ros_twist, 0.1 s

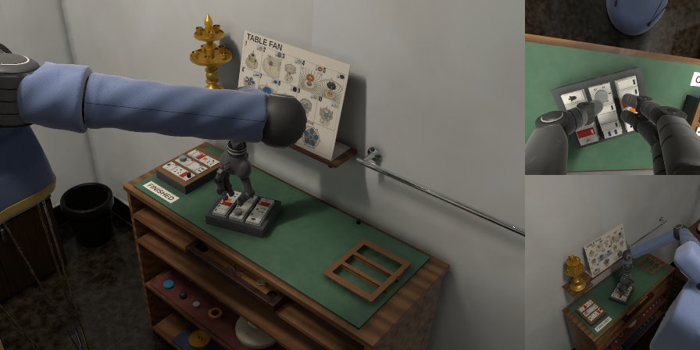R 697 -251 113, -1 10 -99, -2 99 10, 30, tips 0 -27 176, 15 25 178, -15 25 178. Base. Camera -387 -1336 1238, 62 55 -56, 66 -75 -1

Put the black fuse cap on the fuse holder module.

twist: {linear: {x: 0.082, y: -0.210, z: 0.025}, angular: {x: 0.11, y: -0.28, z: -0.04}}
gripper: {position: 0.030}
thumb: {thumb_x: 0.000, thumb_y: 0.000, thumb_z: 0.000}
index: {index_x: 0.000, index_y: 0.000, index_z: 0.000}
middle: {middle_x: 0.000, middle_y: 0.000, middle_z: 0.000}
cmd_vel: {linear: {x: 0.000, y: 0.000}, angular: {z: 0.00}}
